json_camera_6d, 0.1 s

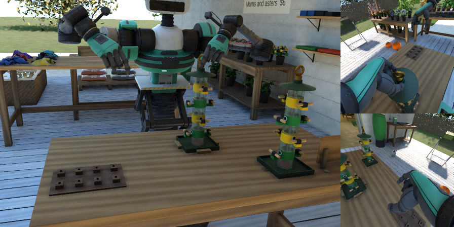R -171 -151 1039, 29 78 56, 69 23 -68, 45, tips 15 6 125, 15 88 126, 7 43 74, -10 40 66, -21 39 59. L 134 -202 1238, -45 81 38, 26 -29 92, 17, tips 15 -25 124, 15 -70 125, 7 -44 65, -10 -42 57, -22 -40 52. Base. Camera 546, 3 -95 -31
{"right": {"position": [-0.171, -0.151, 1.039], "rotation": [0.660, -0.583, 0.473, 0.694, 0.235, -0.680], "gripper": 0.045, "thumb": [0.015, 0.006, 0.125], "index": [0.015, 0.088, 0.126], "middle": [0.007, 0.043, 0.074], "ring": [-0.010, 0.040, 0.066], "little": [-0.021, 0.039, 0.059]}, "left": {"position": [0.134, -0.202, 1.238], "rotation": [-0.857, -0.509, 0.076, 0.256, -0.293, 0.921], "gripper": 0.017, "thumb": [0.015, -0.025, 0.124], "index": [0.015, -0.070, 0.125], "middle": [0.007, -0.044, 0.065], "ring": [-0.010, -0.042, 0.057], "little": [-0.022, -0.040, 0.052]}, "base": [0.000, 0.000, 0.000]}

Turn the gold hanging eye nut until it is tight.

{"right": {"position": [-0.171, -0.151, 1.039], "rotation": [0.660, -0.583, 0.473, 0.695, 0.235, -0.680], "gripper": 0.045, "thumb": [0.015, 0.006, 0.125], "index": [0.015, 0.088, 0.126], "middle": [0.007, 0.043, 0.074], "ring": [-0.010, 0.041, 0.066], "little": [-0.021, 0.039, 0.058]}, "left": {"position": [0.134, -0.203, 1.238], "rotation": [-0.857, -0.510, 0.076, 0.256, -0.292, 0.922], "gripper": 0.019, "thumb": [0.016, -0.024, 0.124], "index": [0.015, -0.071, 0.125], "middle": [0.006, -0.043, 0.072], "ring": [-0.010, -0.041, 0.061], "little": [-0.021, -0.039, 0.056]}, "base": [0.000, 0.000, 0.000]}
